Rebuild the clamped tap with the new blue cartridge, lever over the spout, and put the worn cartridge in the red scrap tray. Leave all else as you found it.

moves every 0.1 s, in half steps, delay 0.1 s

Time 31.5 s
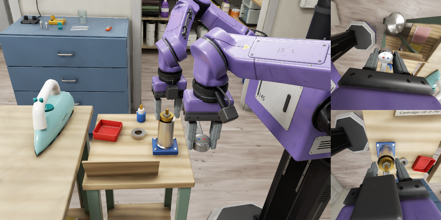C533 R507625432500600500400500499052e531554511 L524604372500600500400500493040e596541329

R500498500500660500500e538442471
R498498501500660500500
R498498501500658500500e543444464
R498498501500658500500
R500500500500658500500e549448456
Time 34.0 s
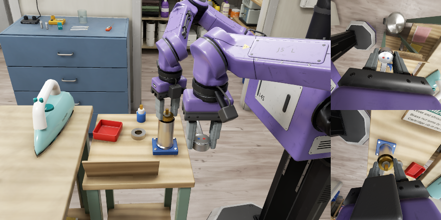C533 R507625432499600500425499434041e527562513 L524604372500600500400500493040e596541329

R502500496500340497500
R503500497500340497500e477564504
R503500497500340497500
R503500497502340499500e482560497
R503500497500340500500
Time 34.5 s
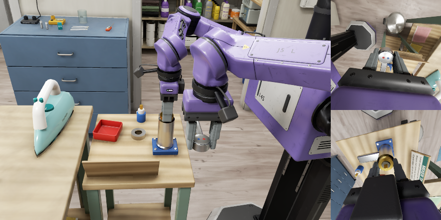C533 R507625432500600500527500404041e522574515 L524604372500600500400500493040e596541329

R503500497500340500500e485560492
R503500497500350500500
R502500499500404500500
R502500499500472500511e497514497
R502500499500550500500
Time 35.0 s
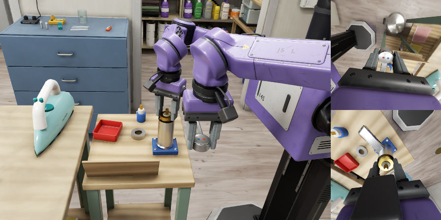C533 R507625432500600500590500456052e520583514 L524604372500600500400500493040e596541329

R502500499500606500500e507466505
R500500500500642500500
R501500502500654500500e514444504
R501500502500658500500
R500498500500658500500e517444501
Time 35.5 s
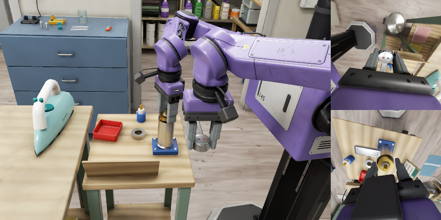C533 R507625432500600500523500403052e523573514 L524604372500600500400500493040e596541329

R500498500500658500500
R500498500500658500500e519444495
R500500500500658500500
R500500500500658500500e525442489
R500500500500660500500
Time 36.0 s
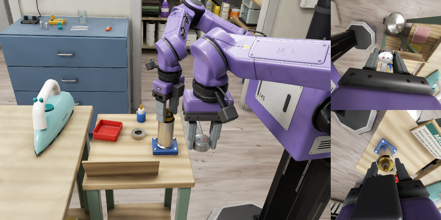C533 R507625432500600499430500429052e526564514 L524604372500600500400500493040e596541329

R500498500500658500500e530442483
R498498501500658500500
R500498500500658500500e533444477
R500500503500660500500
R501500502500660500500e541442468
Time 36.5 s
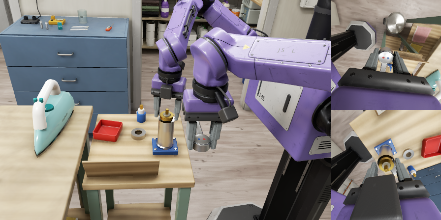C533 R507625432499600500405500533052e532551510 L524604372500600500400500493040e596541329

R501500502500658500500
R500498500500658500500e546446459
R500498500500658500500
R500498500500658500500e551452452
R498498501500658500500
